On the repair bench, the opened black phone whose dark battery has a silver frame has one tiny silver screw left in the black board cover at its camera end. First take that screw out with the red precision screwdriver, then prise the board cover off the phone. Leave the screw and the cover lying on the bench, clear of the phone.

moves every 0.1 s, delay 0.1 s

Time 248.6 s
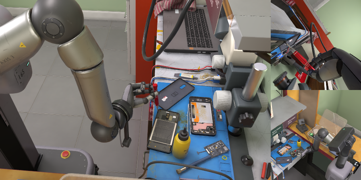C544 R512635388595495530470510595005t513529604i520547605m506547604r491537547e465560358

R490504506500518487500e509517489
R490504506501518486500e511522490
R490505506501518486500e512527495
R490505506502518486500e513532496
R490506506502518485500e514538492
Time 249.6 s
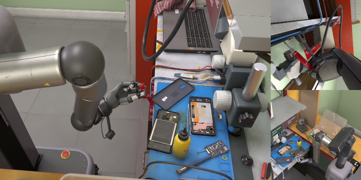C544 R505639391589457484521506598005t513529604i520547605m506547604r491537547e474587352

R491509503497503484500
R491510502496501484500e498540481
R491511502495500484500t502517494m499493497e496538481
R492512502495500484500e495536483
R492512501495499483500e494533488
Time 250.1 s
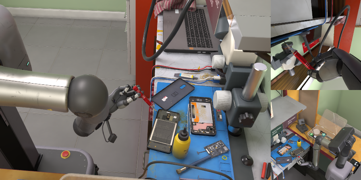C544 R501642392576438483526505596005t513529604i520547605m505547604r491537547e473603344

R493512502495499483500e494530494
R493513502494500483500e493530495
R494514502494500483500e493528498
R495514502495500483500e492527499
R496514502495500483500e491527499
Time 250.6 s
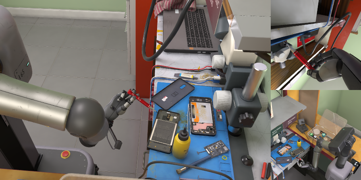C544 R498647393559420488527506596006t513529604i520547605m505547604r491537547e470615342

R497514502495500483500e490526497
R498510501496500488500e492519496
R500505500e495511494
R501500500e497505493
Re497503492
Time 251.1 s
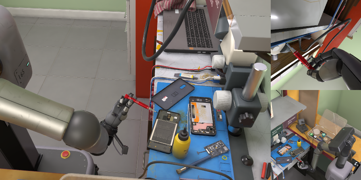C544 R496651393544410492528505596006t513529604i520547605m505547604r491537547e468622341

R502498500
R502498500e497502491
R502498500e497503491
R502497499e497503491
Re497502491
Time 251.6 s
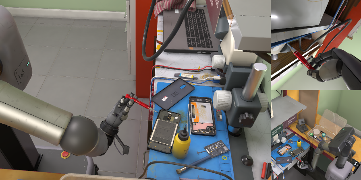C544 R497650393544410492528505596006t513529604i520547605m505547604r491537547e466623338

R502497500
hold
hold
hold
hold
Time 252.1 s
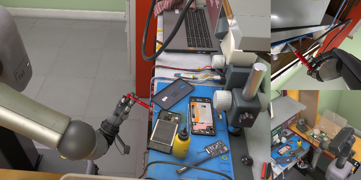C544 R497649393544410492528505596006t513529604i520547605m505547604r491537547e466623336

R498498501e497502495
R496497501e496503492
R494497502e495504491
R493498502e496504493
R493499503e496505494
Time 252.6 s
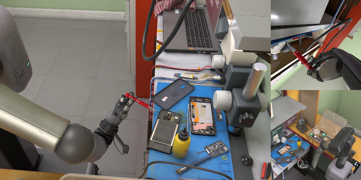C544 R496649393544410492528505596006t513529604i520547605m505547604r491537547e465624334

R494498502500500500500e495505493
R497493502502501506500e494502487
R500486502505503513500e496497485
R504481502507504518500e498492484
R506478502508504520500e499489485
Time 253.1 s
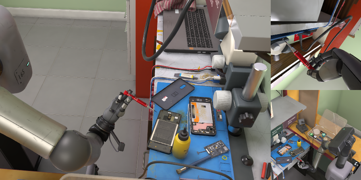C544 R496646393553416487530504595006t513529604i520547605m505547604r491537547e463624329

R507479501509504520500
R508479501509505521500
R509480500509505521500e503484492
R510481499508505521500
R511482499508505521500
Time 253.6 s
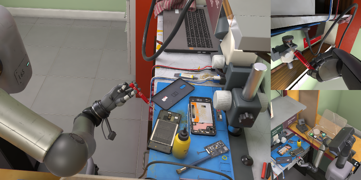C544 R500638393573437474535503594006t513529604i520547605m505547604r491537547e463618324

R512482498509505521500
R513483498509505521500
R513484498509504521500e502482493
R514485497509504521500e504477495
R514486496509505521500e506472497
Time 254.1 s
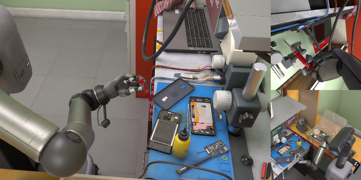C544 R506633391586465463541503591006t513529604i520547605m505547604r491537547e464612321

R515488496509505521500e506469498
R515489496508505521500e504470497
R516490495508505521500e503467498
R515491494508505520500e501470498
R510494496506503515500e500476497
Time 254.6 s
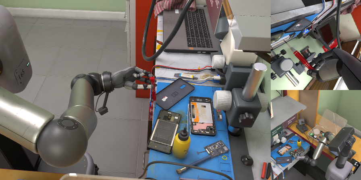C544 R513629389589496454546505589006t513529604i520547605m505547604r491537547e466599320

hold
hold
hold
R500499501
hold
R497496498
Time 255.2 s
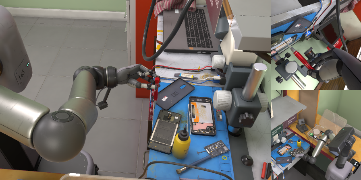C544 R514629388588504453547506588006t513529604i520547605m505547604r491537547e466596319

R492492494501501500500
R489490489505502500500e497479495
R489491486512503500500e496477495
R490495484519505501500
R491498484523505501500
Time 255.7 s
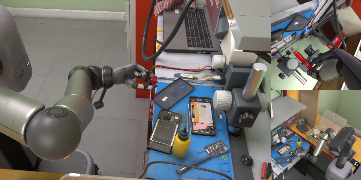C544 R511626384587509452549497587006t513529604i520547605m505547604r491537547e464590317

R492499483524506501500
R493500483525506501500
R493500483525506501500
R493500483525506502500e484514480
R493500483524505501500
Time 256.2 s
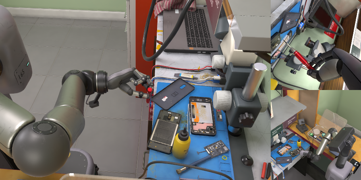C544 R508627377583528451556469577006t513529604i520547605m505547604r491537547e459594310

R493500483524505501500
R494501484524506501500
R497502485525506501500
R500503486525506501500
R501504485525505501500
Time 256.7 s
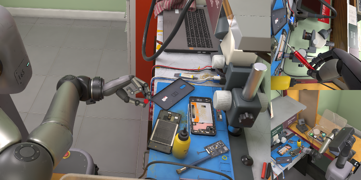C544 R506628370578546458562447557006t513529604i520547605m505547604r491537547e453598302

R502505485524505502500e481511484
R502505484524505502500
R502505484524506501500
R502505484524506501500
R502506483525506501500
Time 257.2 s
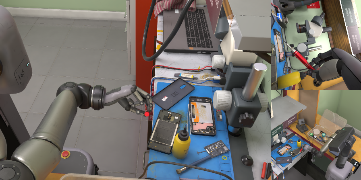C544 R507631364574560471567433531006t513529604i520547605m505547604r491537547e445602296

R502506483525506501500
R501506483525506501500
R500507483524505502500
R499506484523507502500
R498506486520510503500
